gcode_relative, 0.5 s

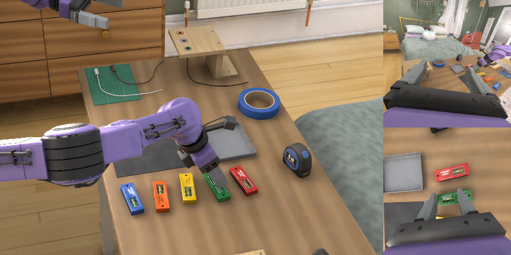R 659 -137 35, 46 6 -88, 12 -99 0, 49. L 497 282 241, 85 -52 -10, -53 -85 -5, 94. Camera 282 -1146 1038, 23 74 -63, 96 -27 4

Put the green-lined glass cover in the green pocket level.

T1 G91 G1 X-40.4 Y-8.0 Z68.7 A0.0 B0.0 C0.0 S60.4
